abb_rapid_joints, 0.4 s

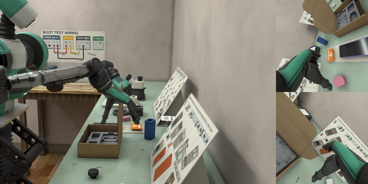R joints 89 64 -81 118 -117 65 -136, 515 -180 957, -1 1 -100, 97 26 -1, 96, tips 15 -12 123, 21 106 124, 4 106 125, -13 107 122, -28 104 102. L joints 16 50 1 111 69 -71 -46, 511 307 901, 29 11 -95, -54 84 -7, 72, tips 15 12 123, 15 -105 124, 6 -44 74, -10 -40 66, -22 -39 60. Torso joints 238. Base. Camera 578 -1172 1285, 0 98 -22, 100 0 2
T_ROB_R: MoveAbsJ [88.9,63.6,-80.9,117.8,-116.9,64.9,-136.0], vmax, fine, tool0;
T_ROB_R: g_MoveTo 96.0;
T_ROB_R: Set_thumb [15.0,-12.1,123.1];
T_ROB_R: Set_index [21.1,105.7,124.2];
T_ROB_R: Set_middle [4.0,106.3,125.3];
T_ROB_R: Set_ring [-12.5,106.7,121.6];
T_ROB_R: Set_little [-28.1,104.4,102.2];
T_ROB_L: MoveAbsJ [16.2,49.8,1.1,110.8,69.2,-70.7,-45.9], vmax, fine, tool0;
T_ROB_L: g_MoveTo 71.8;
T_ROB_L: Set_thumb [15.1,12.3,123.0];
T_ROB_L: Set_index [14.9,-105.3,123.7];
T_ROB_L: Set_middle [6.2,-43.8,74.2];
T_ROB_L: Set_ring [-9.8,-40.2,66.1];
T_ROB_L: Set_little [-21.7,-38.6,60.1];
Set_torso [238.4];
Set_base [0.0,0.0,0.0];

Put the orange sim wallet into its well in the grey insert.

T_ROB_R: MoveAbsJ [88.8,63.6,-80.9,117.7,-116.9,64.8,-136.1], vmax, fine, tool0;
T_ROB_R: Set_thumb [14.9,-12.0,123.1];
T_ROB_L: MoveAbsJ [30.0,44.2,-12.5,100.5,71.5,-71.5,-64.1], vmax, fine, tool0;
T_ROB_L: g_MoveTo 72.0;
T_ROB_L: Set_thumb [15.0,12.0,123.1];
T_ROB_L: Set_index [14.8,-105.5,124.2];
T_ROB_L: Set_middle [5.7,-43.5,73.9];
T_ROB_L: Set_ring [-10.0,-39.7,66.3];
T_ROB_L: Set_little [-21.5,-38.8,60.3];
